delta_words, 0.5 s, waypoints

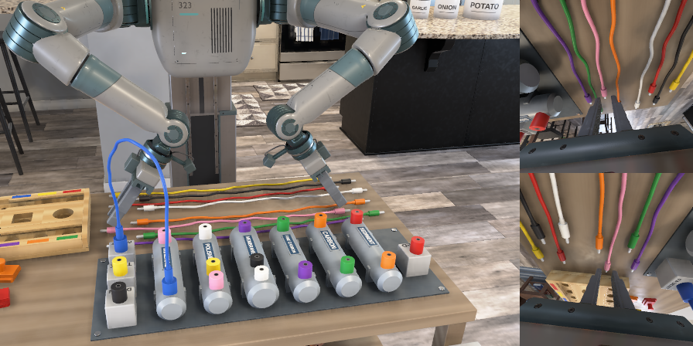R -327 648 1071, -56 82 -11, 19 0 -98, 24. L 209 647 1176, 56 82 12, -20 0 98, 24. Base. Camera 692, 1 44 90, 100 -2 0

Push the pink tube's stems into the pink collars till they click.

R left 2 down 1 L left 1 down 2 near 3 tipaway 0 B500500500
